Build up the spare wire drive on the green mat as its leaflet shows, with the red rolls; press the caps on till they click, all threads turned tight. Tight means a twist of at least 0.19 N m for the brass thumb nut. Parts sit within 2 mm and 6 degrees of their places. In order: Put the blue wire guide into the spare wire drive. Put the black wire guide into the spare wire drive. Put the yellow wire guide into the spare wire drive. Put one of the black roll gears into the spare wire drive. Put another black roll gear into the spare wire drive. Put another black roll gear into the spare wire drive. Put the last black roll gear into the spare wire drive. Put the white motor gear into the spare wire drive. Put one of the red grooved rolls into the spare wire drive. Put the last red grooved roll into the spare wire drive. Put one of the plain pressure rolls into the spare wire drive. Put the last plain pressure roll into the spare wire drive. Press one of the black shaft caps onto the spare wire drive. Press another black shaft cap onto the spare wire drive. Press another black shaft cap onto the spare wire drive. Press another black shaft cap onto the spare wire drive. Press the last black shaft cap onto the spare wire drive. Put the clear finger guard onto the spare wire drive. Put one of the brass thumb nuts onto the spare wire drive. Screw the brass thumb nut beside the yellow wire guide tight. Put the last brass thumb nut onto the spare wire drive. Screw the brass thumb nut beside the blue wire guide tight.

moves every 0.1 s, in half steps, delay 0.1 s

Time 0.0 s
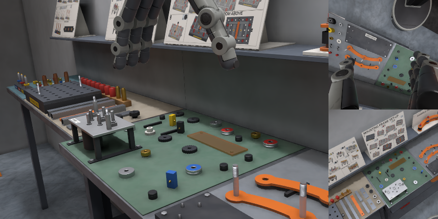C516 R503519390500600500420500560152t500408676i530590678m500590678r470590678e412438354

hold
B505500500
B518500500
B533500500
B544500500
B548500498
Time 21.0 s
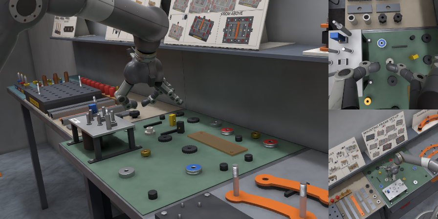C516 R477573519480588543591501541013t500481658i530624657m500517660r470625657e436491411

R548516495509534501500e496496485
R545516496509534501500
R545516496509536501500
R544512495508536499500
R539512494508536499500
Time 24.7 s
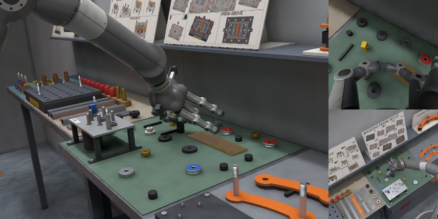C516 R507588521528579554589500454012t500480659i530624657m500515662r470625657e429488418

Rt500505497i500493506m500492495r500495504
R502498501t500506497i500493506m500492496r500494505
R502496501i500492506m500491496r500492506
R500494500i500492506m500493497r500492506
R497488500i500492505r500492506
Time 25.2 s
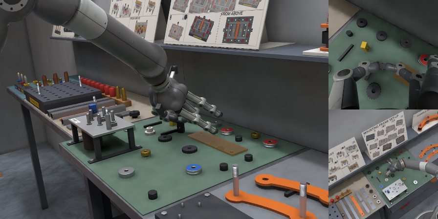C516 R507588521528579554589501454012t500479658i530615664m500515661r470616664e429488418

R496482499500498500500i500492505r500492505
R487476498500492500500i500492505m500492496r500492505
R476472495500484500500i500492505r500492505
R463470490500476500500i500492505r500492505
R448470490500468500500i500491504r500492504
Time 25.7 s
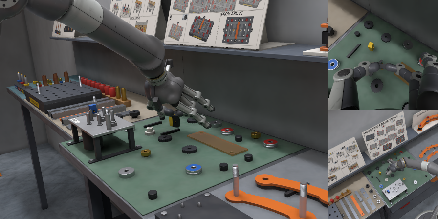C516 R503582520524579556592500461012t500480658i530603672m500515661r470605672e427486415

R438470490499464502500t500506497m500490495e497494456
R431470489499464502500t500507496i500495502m500489494r500496502e493494458
R425468488499462502500t500508496m500488494r500496501
R417462484499462502500t500509495m500486493r500497501
R413460484499462502500t500510495m500485492
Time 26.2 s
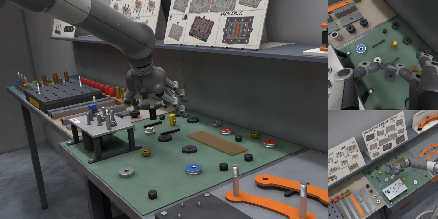C516 R484573517504580560600500494012t500480659i530595676m500515661r470595676e424483404

R410460484499462502500
R413464484499462502500
R420470481499462502500
R428478480498462503500
R438486480498462503500e507502483
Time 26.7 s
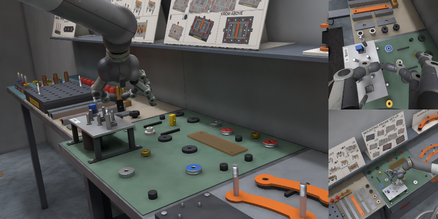C516 R460564512484580558596499528012t500480659i530595676m500515661r470595676e414479399

R450494481499466502500
R461502482500470503500
R471510489499478502500
R485516494499488502500
R490514497499494502500t500509495m500487493
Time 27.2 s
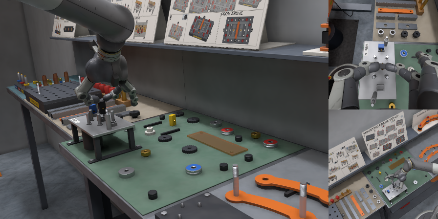C516 R449564508470580551585499552012t500480659i530594676m500515661r470595676e415479395

Rt500506496i500499501m500491495r500499501
Rt500505497m500492496
hold
hold
Ri500500499
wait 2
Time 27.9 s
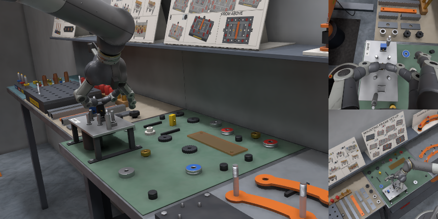C516 R448565508468580550585500553012t500480659i530593677m500515661r470594677e417480395

R501502498500498500500
R504504498
R503508500
R500512500
R498514499
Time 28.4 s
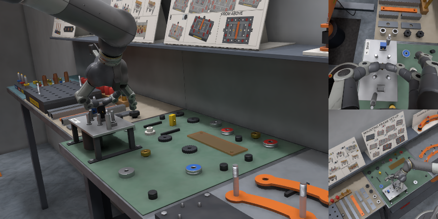C516 R448567507468580550584500554012t500480659i530594676m500515661r470594677e418480395

R500514500
R500510500
hold
Ri500501500r500501499
Rt500506496m500490495
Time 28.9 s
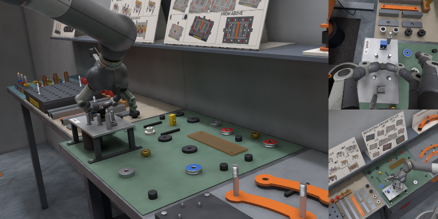C516 R448569507468580550584500554012t500480658i530594676m500515661r470594677e419481395

Rt500505497m500492496
Rt500502499i500499500m500497499r500500501
Rt500499500m500501500r500499501
Rt500498500m500502500
Rt500496500m500504500r500499500
Rt500495500m500505500
Rt500497500i500506498m500505500r500506497
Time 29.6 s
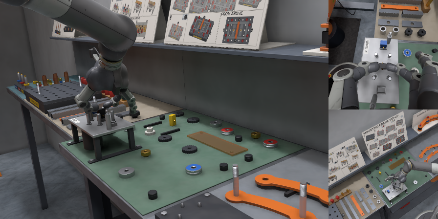C516 R448569507468580550584500554015t500478658i530594676m500517661r470593677e419481395

Rt500500499i500515493r500517491
R500498500i500521488m500501499r500520489
R502490501r500519488
R503482502500502500500t500501500i500515490r500515489
R512476504502510501500i500510493r500511491
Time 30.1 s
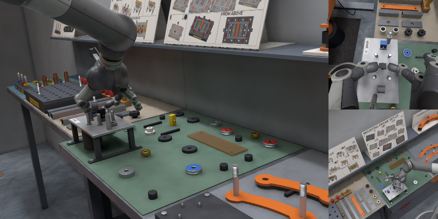C516 R448568507468580550584500554021t500476657i530612666m500521660r470613666e419481395

R524472505502518501500i500508494
R536482509503524502500
R547494514506530502500
R555506520506532502500i500502498r500501499
R558514525504534501500
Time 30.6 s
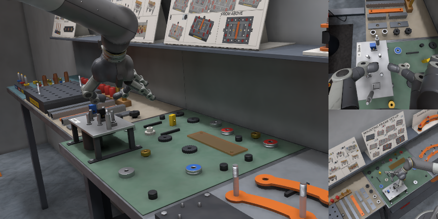C516 R456563510476579557593500538021t500477658i530623659m500521660r470624658e415479395

R564520534504534501500
R568522539507536500500i500503497
R571528545508536499500i500503497
R572532547507536497500
R571534552507536497500
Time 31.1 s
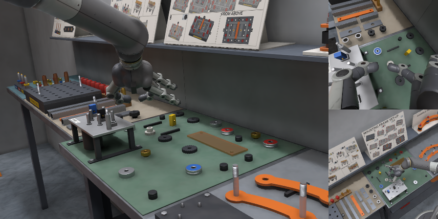C516 R475569519495575566600501506021t500477658i530623659m500521660r470625657e422482400

R568534552507536497500
R564536549507534497500
R557536544505534496500
R547532537505530496500
R536526529504524495500
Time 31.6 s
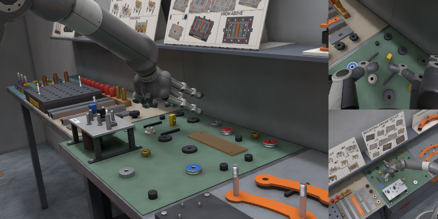C516 R494578532516572567597502475021t500477658i530622659m500521660r470625657e430487413

R524520518504516495500
R512514511502510497500
R505508504
hold
hold
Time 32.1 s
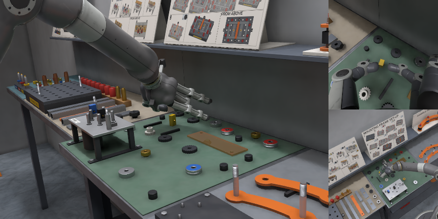C516 R500583537526570566593501462021t500477658i530622659m500521660r470625657e431489420

R500500500
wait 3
R499500502500502500500
R498502503500504500500
R496504505500508500500
R499504504500512500500
